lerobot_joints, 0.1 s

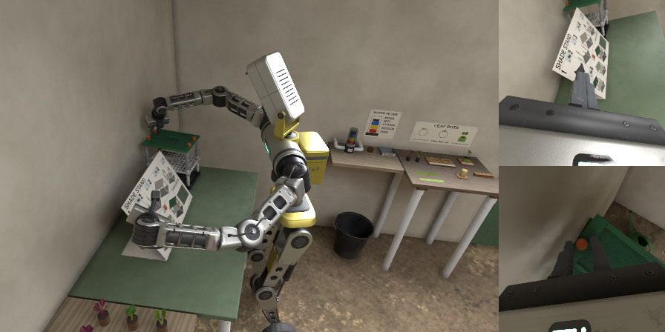R joints 106 44 -117 59 78 -75 -101, 605 -469 264, 24 -44 -86, -88 -47 0, 27. L joints 74 47 -45 51 125 -98 -107, 548 284 360, 7 -90 -43, -86 17 -49, 0. Torso joints 465. Base. Camera 399 1107 1073, -16 -82 -55, -99 15 6
{"right_j1.pos": 106.4, "right_j2.pos": 43.7, "right_j3.pos": -117.4, "right_j4.pos": 59.1, "right_j5.pos": 78.4, "right_j6.pos": -75.3, "right_j7.pos": -101.0, "right_grip.pos": 25, "left_j1.pos": 73.8, "left_j2.pos": 47.0, "left_j3.pos": -44.6, "left_j4.pos": 51.5, "left_j5.pos": 125.0, "left_j6.pos": -97.9, "left_j7.pos": -106.8, "left_grip.pos": 0, "t1.pos": 464.9, "forward.pos": 0.0, "left.pos": 0.0, "turn_left.pos": 0.0}

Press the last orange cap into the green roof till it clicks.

{"right_j1.pos": 106.4, "right_j2.pos": 43.8, "right_j3.pos": -117.4, "right_j4.pos": 59.3, "right_j5.pos": 78.4, "right_j6.pos": -75.2, "right_j7.pos": -101.2, "right_grip.pos": 24, "left_j1.pos": 73.8, "left_j2.pos": 47.0, "left_j3.pos": -44.6, "left_j4.pos": 51.5, "left_j5.pos": 125.0, "left_j6.pos": -97.9, "left_j7.pos": -106.8, "left_grip.pos": 0, "t1.pos": 464.8, "forward.pos": -0.1, "left.pos": 0.0, "turn_left.pos": 0.0}
